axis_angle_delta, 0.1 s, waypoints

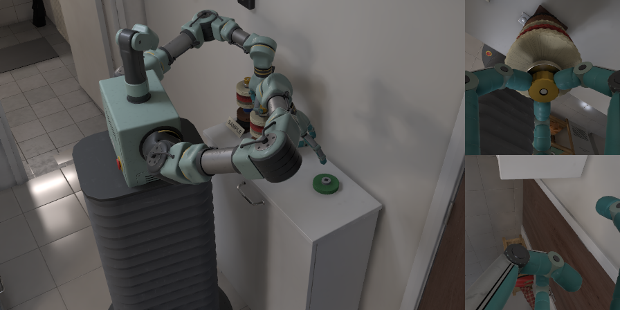R 433 -259 319, 41 -11 -91, 88 -22 42, 92, tips 0 28 100, 58 33 147, -58 33 147. L 468 125 206, 0 0 -100, 97 -24 0, 24, tips 0 21 132, 16 -10 132, -16 -10 132. Base. Camera -183 -1300 1307, 27 72 -64, 93 -37 -2

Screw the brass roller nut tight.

right position: 0.1 0.0 0.1; rotation: -0.11 -0.30 0.95 0.3; gripper: 9.1; thumb: 0.0 -0.1 -0.3; index: 0.0 0.0 0.0; middle: -0.1 0.0 0.0
left position: 0.1 0.1 0.1; rotation: 0.00 0.00 -1.00 56.4; gripper: 0.9; thumb: 0.0 -0.6 -0.3; index: -0.7 0.6 -0.5; middle: 0.7 0.5 -0.4
base: 0.0 0.0 0.0
